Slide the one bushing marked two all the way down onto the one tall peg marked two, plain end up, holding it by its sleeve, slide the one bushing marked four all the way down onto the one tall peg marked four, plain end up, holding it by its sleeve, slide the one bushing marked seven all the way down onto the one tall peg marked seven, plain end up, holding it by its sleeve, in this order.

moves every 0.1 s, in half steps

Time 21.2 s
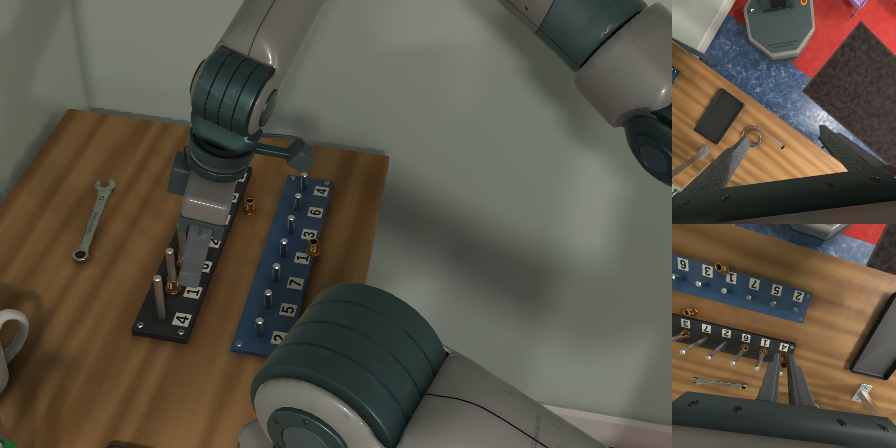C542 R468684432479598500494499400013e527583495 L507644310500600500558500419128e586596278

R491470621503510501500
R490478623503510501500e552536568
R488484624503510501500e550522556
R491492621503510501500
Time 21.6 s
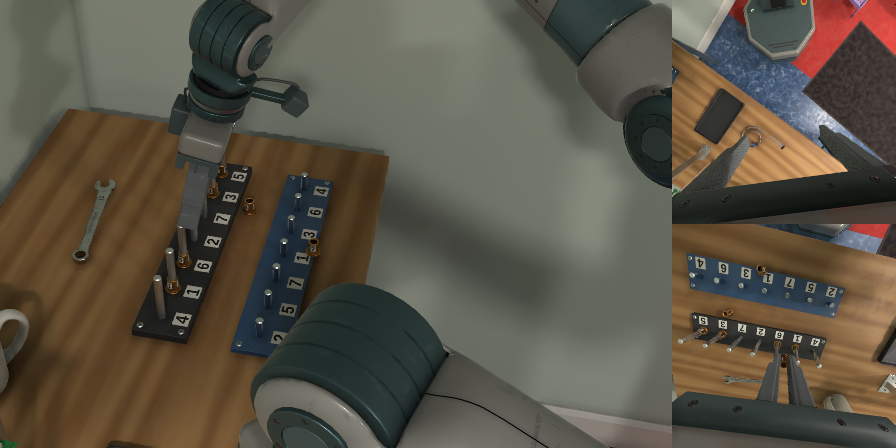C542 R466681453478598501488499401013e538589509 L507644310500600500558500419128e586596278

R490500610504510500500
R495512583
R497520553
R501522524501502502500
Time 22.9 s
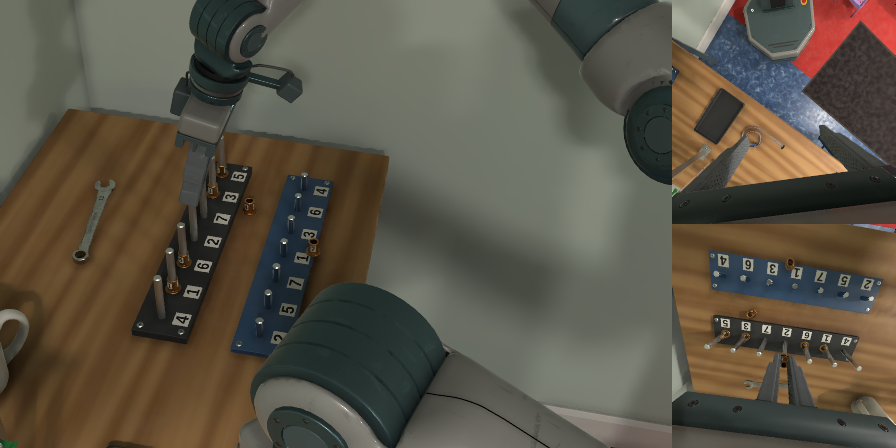C542 R464686467478598503484500401013e543589514 L507644310500600500558500419128e586596278

R504518500
R503516501
hold
hold
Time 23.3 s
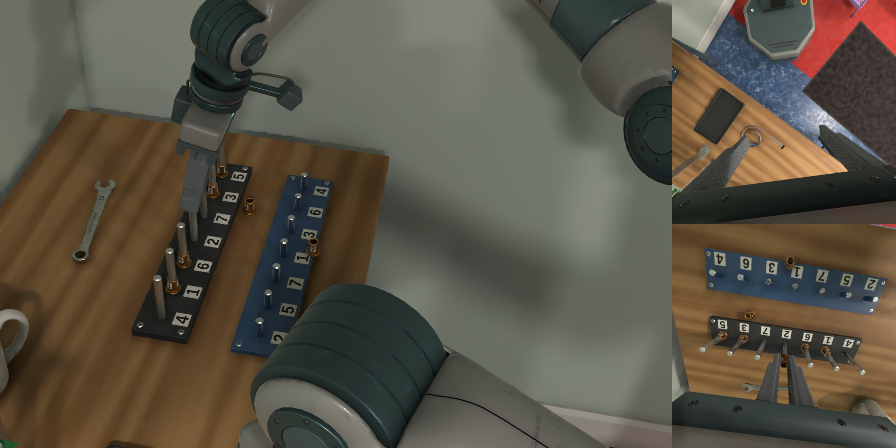C542 R464689466478598503484500401013e543590514 L507644310500600500558500419128e586596278

hold
R504514500
R504530500
R504546500
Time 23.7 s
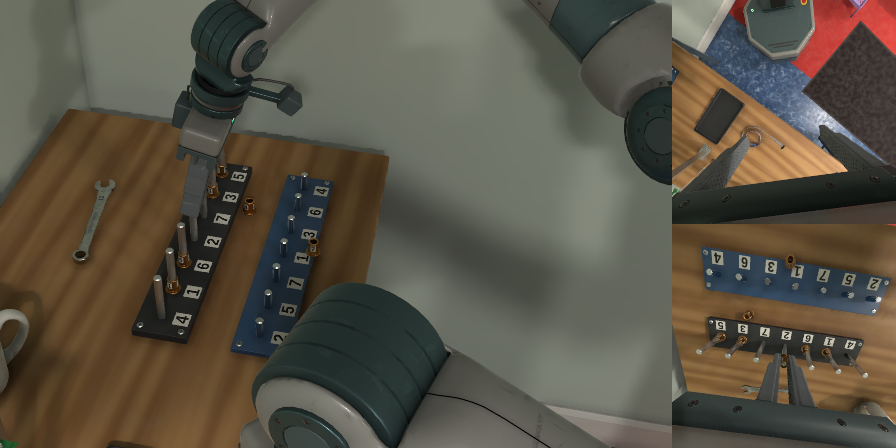C542 R464692466478598503484500401013e542591514 L507644310500600500558500419128e586596278

R503554501
R503554501
R504552500
R504542500
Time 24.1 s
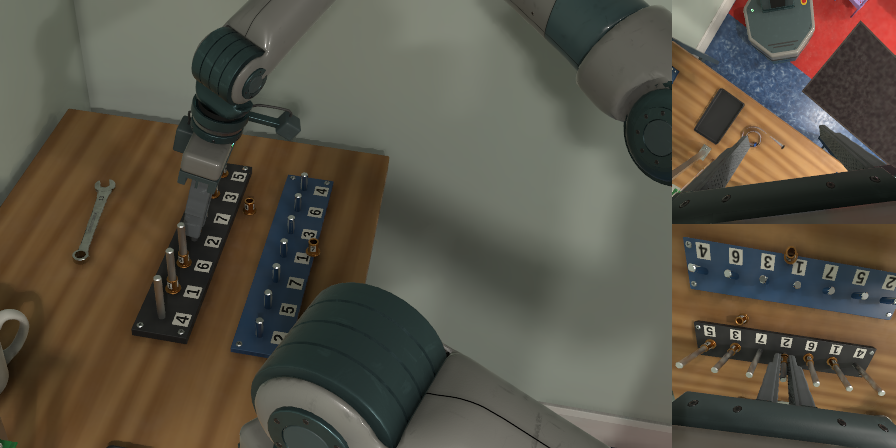C542 R464701466478598503484500401013e540597514 L507644310500600500558500419128e586596278

R503532501
hold
hold
R504502500
hold
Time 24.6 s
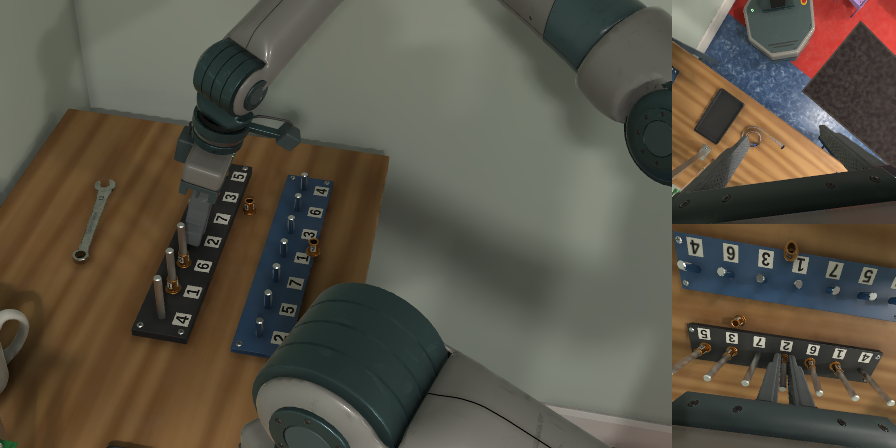C542 R464704466478597503484500401013e539599514 L507644310500600500558500419128e586596278

hold
R504502500500500500523
hold
hold
hold
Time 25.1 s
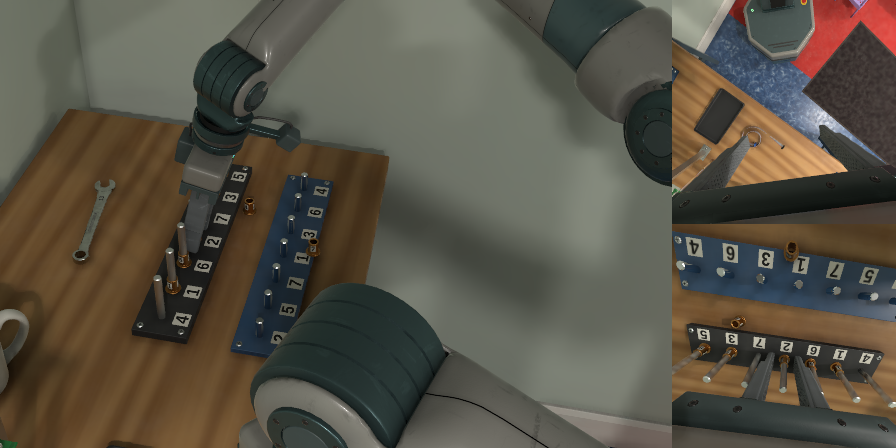C542 R464704467478598503484500401036e539600514 L507644310500600500558500419128e586596278

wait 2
R503486501
R503462501
R503430501
R504400498
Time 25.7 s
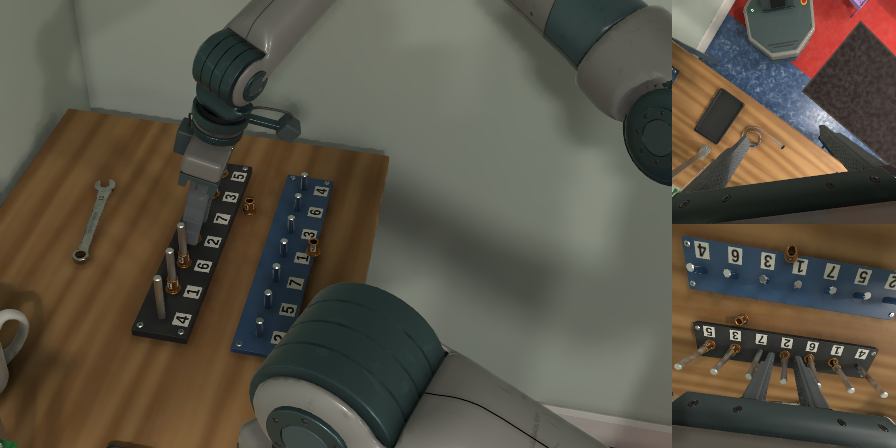C542 R464699467478598503484500401036e540596514 L507644310500600500558500419128e586596278

R518396513
R543414541
R569454571
R583494586
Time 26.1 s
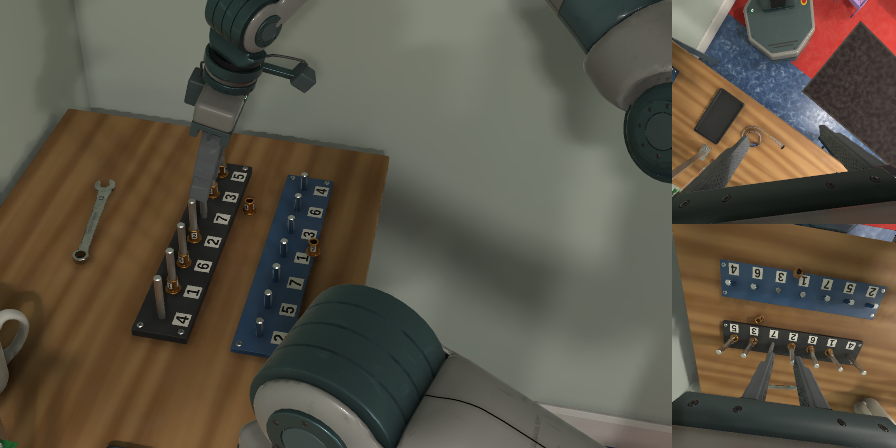C542 R469684472478597503484500401036e550583515 L507644310500600500558500419128e586596278

R580534581
R564566566501502497500
R544576543
R523568524
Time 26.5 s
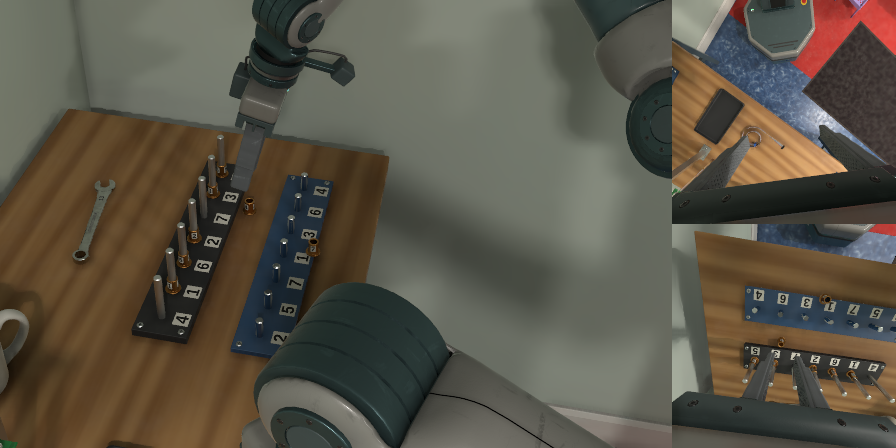C542 R481692484478598503484500401036e558578518 L508644310500600500558500419128e586596278

R512546510
R505524502
hold
R504502498
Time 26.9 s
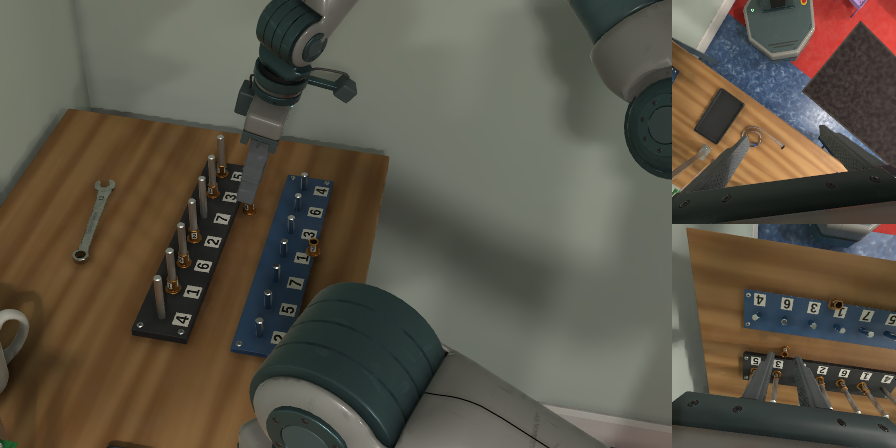C542 R482698485479598504483500401036e557580518 L507644310500600500558500419128e586596278

hold
hold
R504518498501498502500
R505534497
R505544497
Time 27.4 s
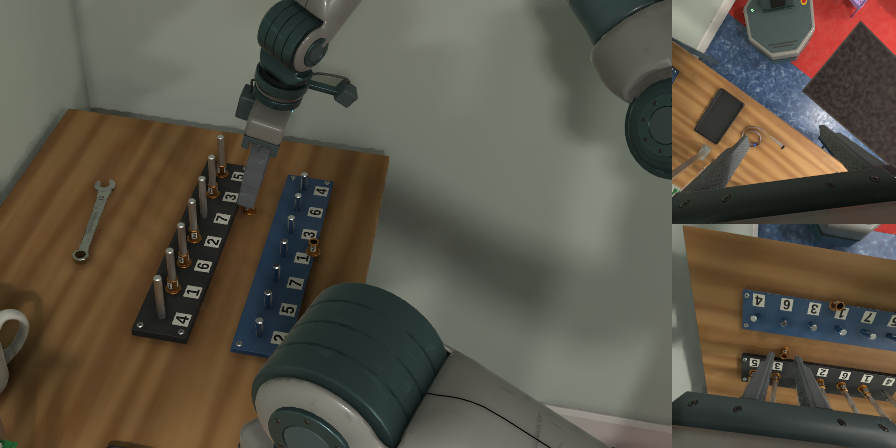C542 R482701485478598504484500401036e555582518 L507644310500600500558500419128e586596278

R504540500
R504528500
R504516498
hold
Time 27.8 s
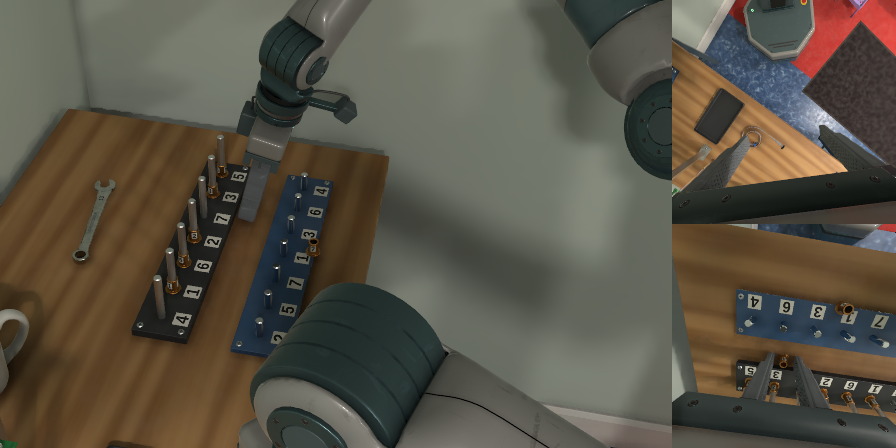C542 R482706485478598504484500401036e553585518 L507644310500600500558500419128e586596278

hold
R503500501
hold
hold
R502500499500500500464
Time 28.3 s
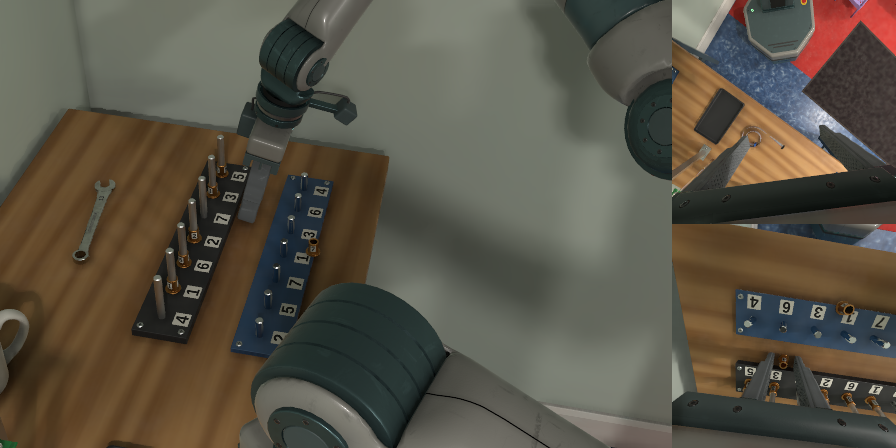C542 R482706485478598504484500401036e553585518 L507644310500600500558500419128e586596278

hold
R504500498
hold
hold
hold
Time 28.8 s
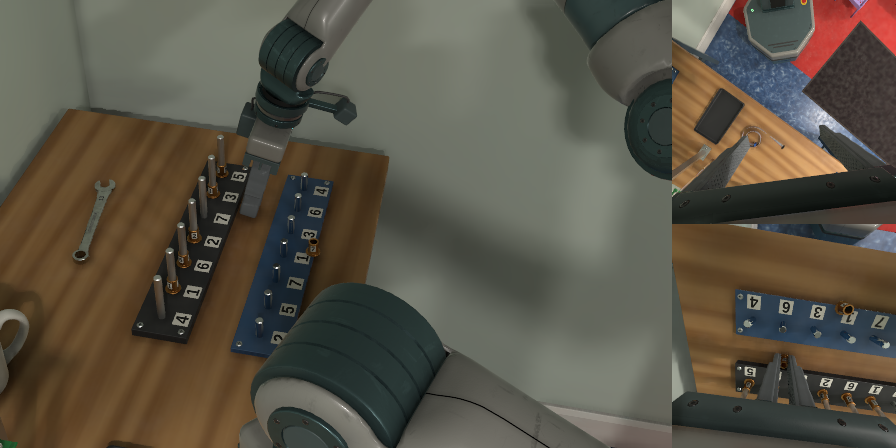C542 R482706485479598504484500401013e553585518 L507644310500600500558500419128e586596278

R503496501
R502478499
R499456494
R492432475
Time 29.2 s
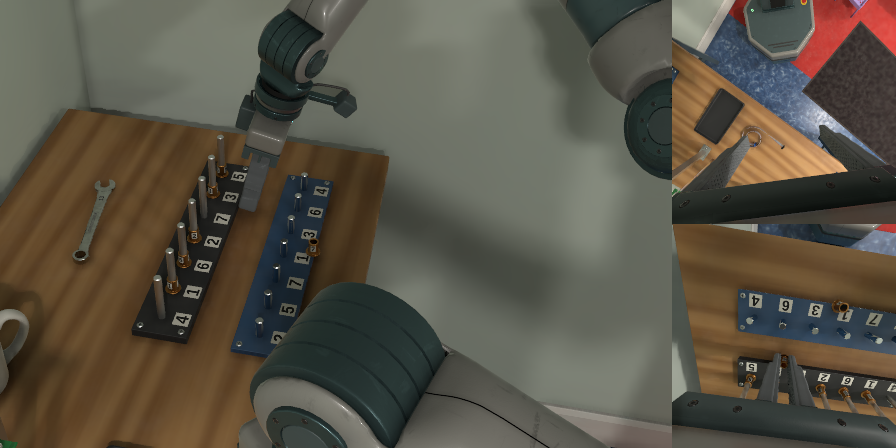C542 R481702485478598504484500401013e554583518 L507644310500600500558500419128e586596278

R484420450
R471420425e471508487
R463428409
R460440397
